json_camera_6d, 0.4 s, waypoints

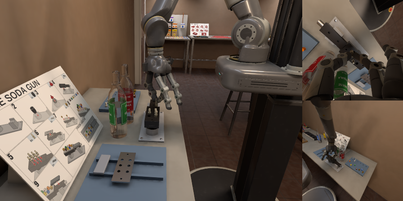R 25 -13 843, 4 94 35, 67 23 -70, 1, tips 0 -15 175, 30 95 176, 0 10 177, -30 94 176. Base. Camera 451, 2 -92 -39
{"arm": {"position": [0.025, -0.013, 0.843], "rotation": [0.738, -0.263, 0.621, 0.673, 0.232, -0.702], "gripper": 0.001, "thumb": [0.000, -0.015, 0.175], "index": [0.030, 0.095, 0.176], "middle": [0.000, 0.010, 0.177], "ring": [-0.030, 0.094, 0.176]}, "base": [0.000, 0.000, 0.000]}

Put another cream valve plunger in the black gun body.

{"arm": {"position": [0.021, -0.003, 0.833], "rotation": [0.742, -0.256, 0.619, 0.669, 0.231, -0.706], "gripper": 0.000, "thumb": [0.000, 0.000, 0.168], "index": [0.030, 0.095, 0.176], "middle": [0.000, -0.014, 0.165], "ring": [-0.030, 0.094, 0.176]}, "base": [0.000, 0.000, 0.001]}
